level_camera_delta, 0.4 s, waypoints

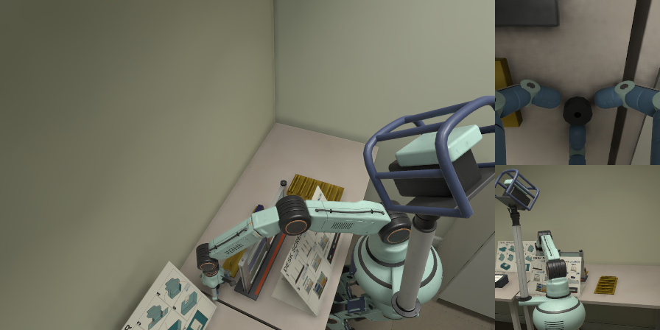R -224 1267 539, 0 100 0, -83 0 -56, 37, tips 0 -27 132, 23 13 132, -23 13 132. Base. Camera 1266, -6 72 69, 100 8 0

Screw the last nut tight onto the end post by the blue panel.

R500501500500500500486t500507500i493496500m507497500 B500500500
